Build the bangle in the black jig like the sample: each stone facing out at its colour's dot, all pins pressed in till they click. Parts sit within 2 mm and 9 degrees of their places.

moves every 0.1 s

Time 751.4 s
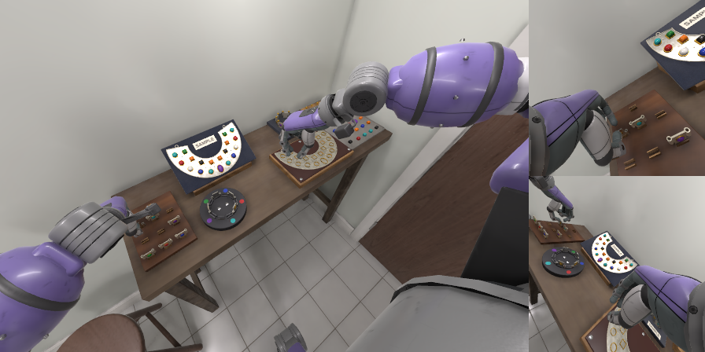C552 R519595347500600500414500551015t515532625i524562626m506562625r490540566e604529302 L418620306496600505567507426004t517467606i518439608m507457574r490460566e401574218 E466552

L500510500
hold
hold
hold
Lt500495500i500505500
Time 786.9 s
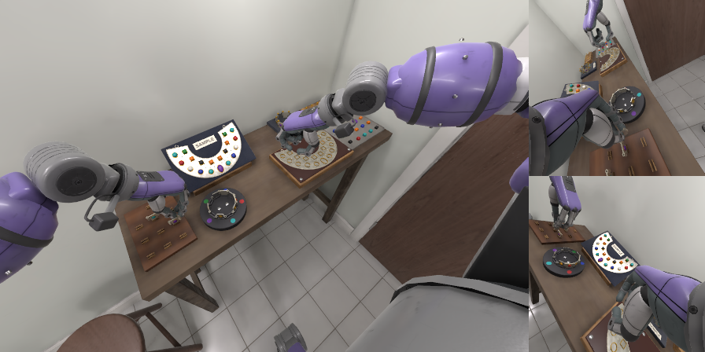C552 R519595346500600500414501550004t518533606i518561608m506544574r490540566e604529303 L448605309491599492426488434000t515460624i524447625m506446625r490457555e397558234 E466552

L515499517500545500500
L516500518500545500500e525492542
L517500520500543501500
L518502521500541501500
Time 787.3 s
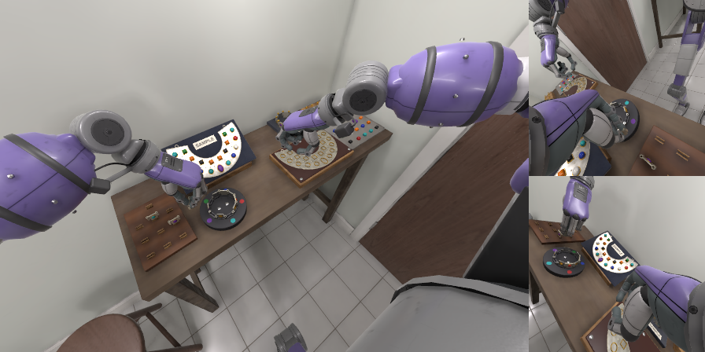C552 R519595346500600500414501550004t518533606i518561608m506544574r490540566e604529302 L455605316488599498401488490000t515460624i524447625m506446625r490457555e408554251 E466552

L518507522501534501500
L516512520501525501500
L511515513501514501500
L504513506
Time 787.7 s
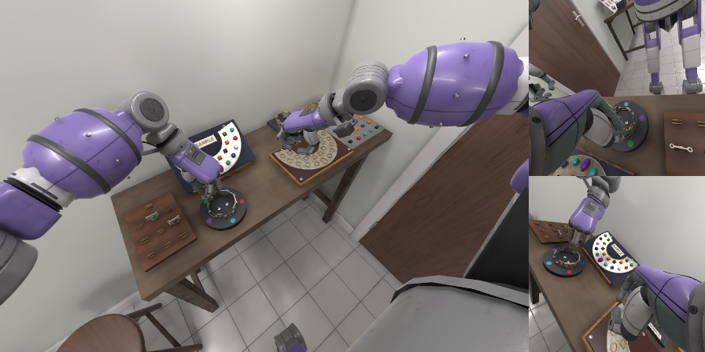C552 R519595346500600500414501550004t518533606i518561608m506544574r490540566e604529302 L461609324488599504405487527000t515460624i524447625m506446625r490457555e422554264 E466552

L500508501
hold
hold
hold
hold
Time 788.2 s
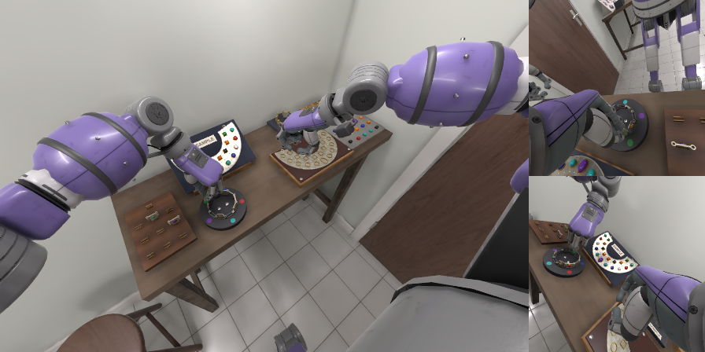C552 R519595346500600500414500550004t518533606i518561608m506544574r490540566e604529302 L461611325487599504405487527000t515460624i524447625m506446625r490457555e423554264 E466552

hold
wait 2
L500501500499501500500
L500503500499502499500
L500504501500502499500
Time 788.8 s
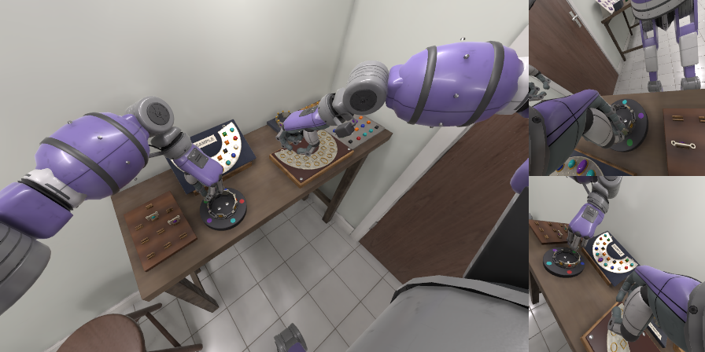C552 R519595346500600500414500550004t518533606i518561608m506544574r490540566e604529302 L461612324488599504405488529000t515460624i524447625m506446625r490457555e424554264 E466552

L500505500
L500504500
L500504500
L501502500
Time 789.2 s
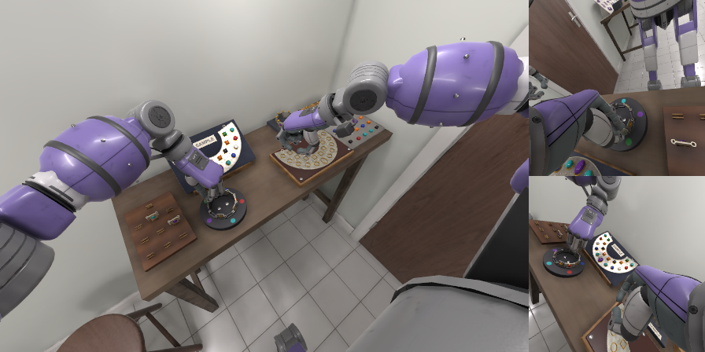C552 R519595346500600500414500550004t518533606i518561608m506544574r490540566e604529302 L461613325488599504405488529000t515460624i524447625m506446625r490457555e424555264 E466552

L502501499i498507497m500505498
L503500499
L502501499
L502503500
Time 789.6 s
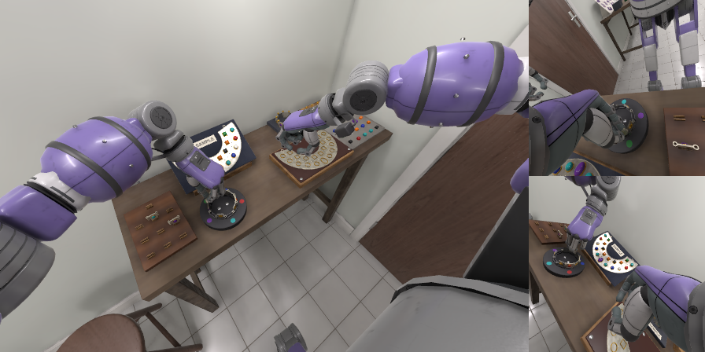C552 R519595346500600500414500550004t518533606i518561608m506544574r490540566e604529302 L462613324488599504405488529000t515460624i523447625m507446625r490457555e424556264 E466552

L501505500
L500505500
L500505500
L500505500
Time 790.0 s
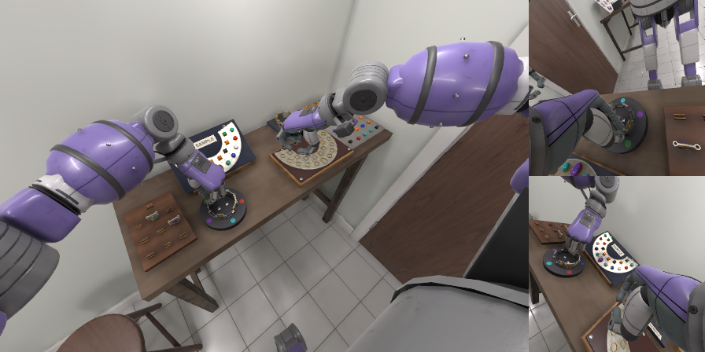C552 R519595346500600500414500550004t518533606i518561608m506544574r490540566e604529302 L462615324488599504405488529000t515460624i523447625m507446625r490457555e425557264 E466552

hold
hold
Lt501490497i499504498m499504498
Lt500496499i500501499m500502499
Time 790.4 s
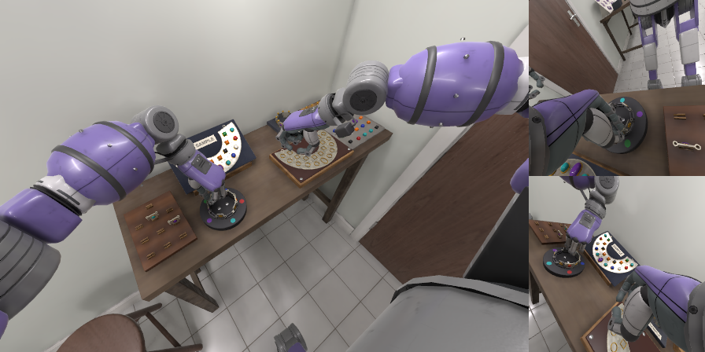C552 R519595346500600500414500550004t518533606i518561608m506544574r490540566e604529302 L462616324488599504405488529000t515461624i523447625m506446625r490457555e425557264 E466552

Lt500501500i500499500m500499500
Lt500501500i500499500
Lt500502500i500498500m500498500
Lt500502500i500498500m500497500
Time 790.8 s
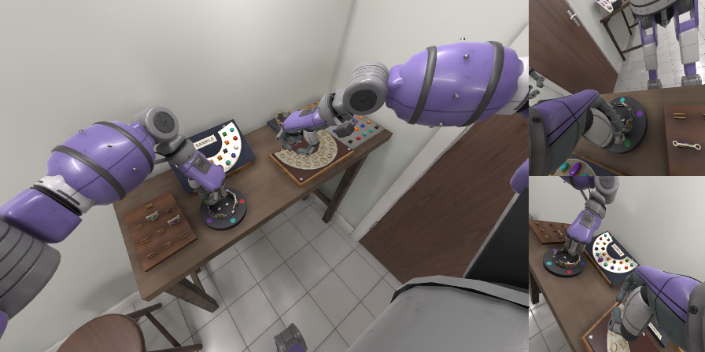C552 R519595346500600500414500550004t518533606i518561608m506544574r490540566e604529302 L462616324488599504405488529003t515463624i523445625m507444626r490457555e425557264 E466552

Lt500506500i500494500m500493500r500501502
Lt500506500i500494500r500501505
Lt500504500m500496500r500502508
Lm500499500r500502506
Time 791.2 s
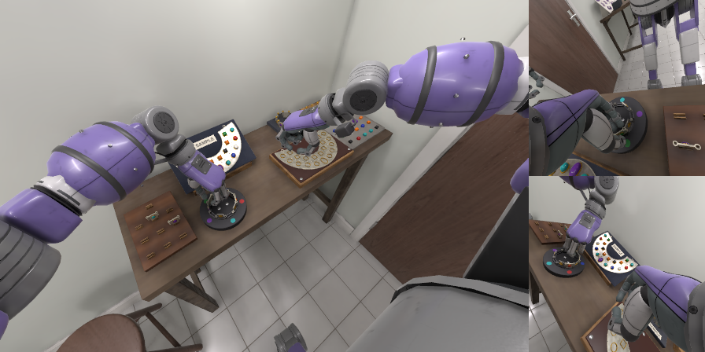C552 R519595346500600500414500550004t518533606i518561608m506544574r490540566e604529302 L462616324488599504405488529015t515468624i523439625m507438626r490459562e425557264 E466552

L500498500r500501505
L500490500r500500503
L499481500500498500500
L495476497500487500500e481490492
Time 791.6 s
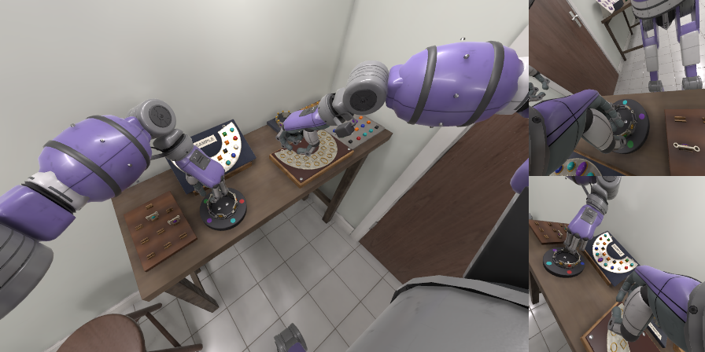C552 R519595346500600500414500550004t518533606i518561608m506544574r490540566e604529302 L462611324488599504404488527015t515469624i523439625m507438626r490459565e424556264 E466552

L491477494500475500500e470493482
L487483493500465500500e465498474
L487492492500461499500e468504471
L488497492500459499500e470504469
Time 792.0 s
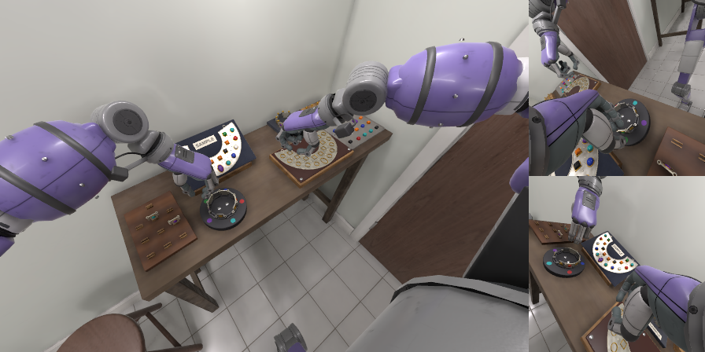C552 R519595346500600500414500550004t518533606i518561608m506544574r490540566e604529302 L457605321488599498403488478015t515469624i523439625m507438626r490459565e411555255 E466552

L489498493500458499500
L489500493500458498500
L489500493500457498500
L490500493500457499500
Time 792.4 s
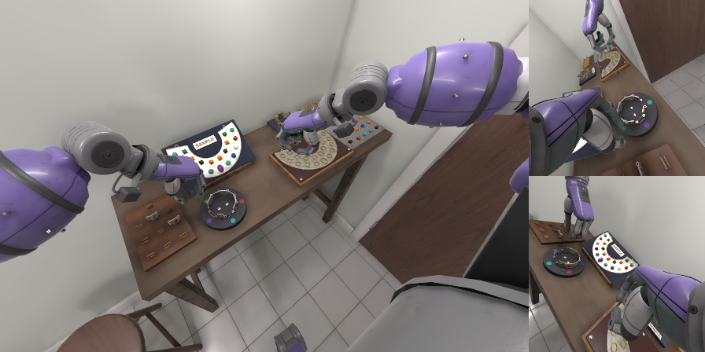C552 R519595346500600500414500550004t518533606i518561608m506544574r490540566e604529302 L453605318492599492432489427015t515469624i523439625m507438626r490459565e402556243 E466552

L490500493500457500500
L490501493501458500500
L489500493501457499500
L489500493501457499500
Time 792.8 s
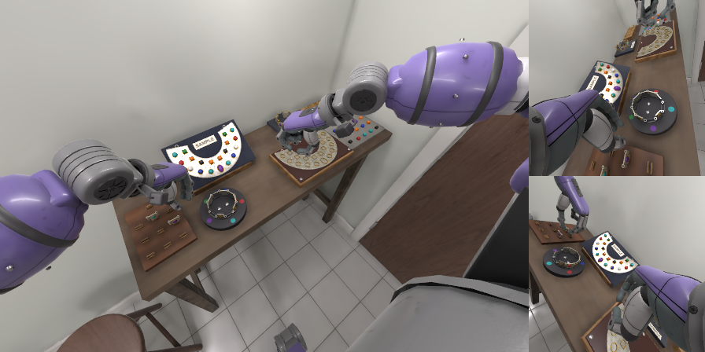C552 R519595346500600500414500550004t518533606i518561608m506544574r490540566e604529302 L449605315499600490485490402015t515469624i523439625m507438626r490459565e399559237 E466552

L488500493500458500500e504509499
L488502492500458500500e506509502
L487503491500458500500e508510504
L488507491501462501500
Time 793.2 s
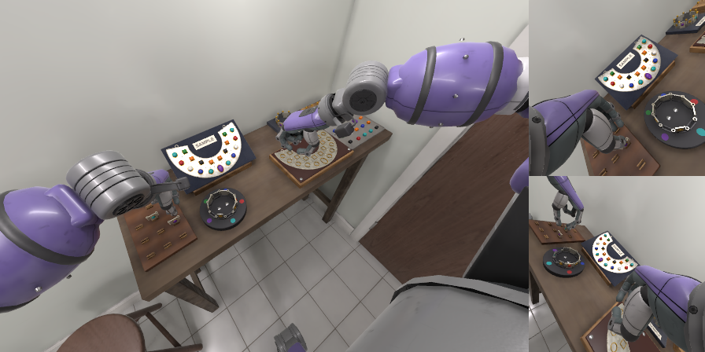C552 R519595346500600500414500550004t518533606i518561608m506544574r490540566e604529302 L444606312504600492542491410015t515469624i523439625m507438626r490459565e401563236 E466552

L489510492500469501500
L493513494500481501500
L496511497500492500500
L498508499
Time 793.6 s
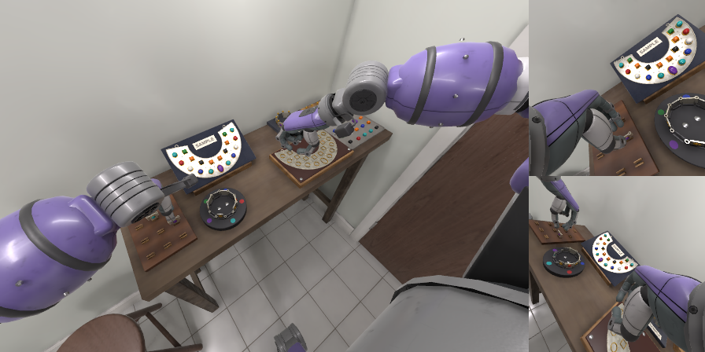C552 R519595346500600500414500550004t518533606i518561608m506544574r490540566e604529302 L441610310506600494562491422015t515469624i523439625m507438626r490459565e404567236 E466552

hold
hold
hold
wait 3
L501506500500499500500
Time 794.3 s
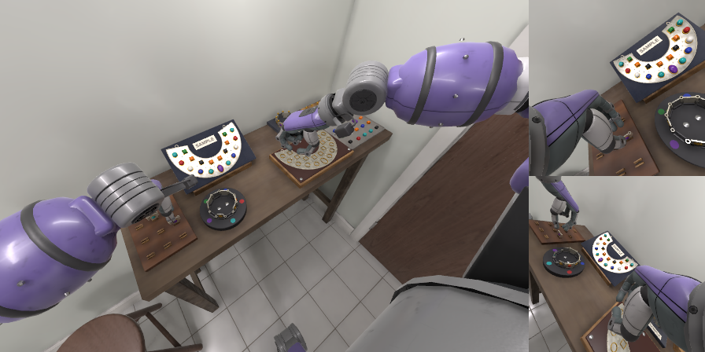C552 R519595346500600500414500550004t518533606i518561608m506544574r490540566e604529302 L441611310506600493562491422015t515469624i523439625m507438626r490459565e404568236 E466552

L501512500499499501500
L501516499
L500514500
L500509500
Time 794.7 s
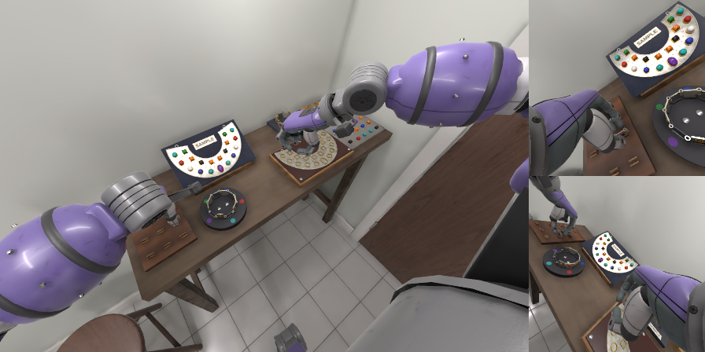C552 R519595346500600500414500550004t518533606i518561608m506544574r490540566e604529302 L441616310505600492562491422015t515469624i523439625m507438626r490459565e405570236 E466552

hold
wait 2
Lt500495500i500504500m500506500
hold
Lt500495500i500504500m500506500
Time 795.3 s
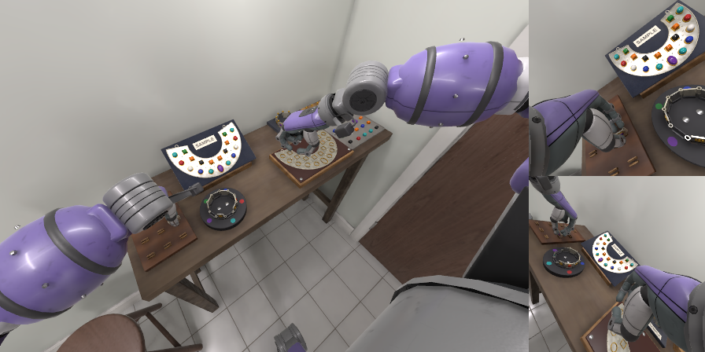C552 R519595346500600500414500550004t518533606i518561608m506544574r490540566e604529302 L442617310505600493562491422009t515465624i523441625m507442626r490459565e406570236 E466552

Lt500495500i500504500m500506500
Lt500495500i500504500m500506500
Lt500495500i500504500
Lt500500499i500505500m499501499
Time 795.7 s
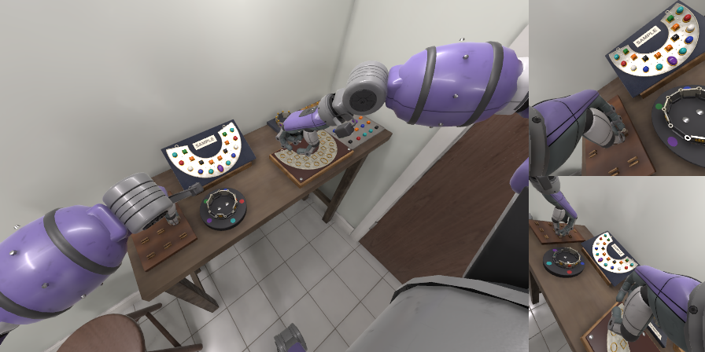C552 R519595346500600500414500550004t518533606i518561608m506544574r490540566e604529302 L442617310505600493562491422001t515462625i524446625m507446627r490459565e406570236 E466552

Lt500495499i500501500m499504498
Lt501489497i499502499m499506497r500500499
Lt502483495i499503498m499508497r500500497
Lt501487495m500507497
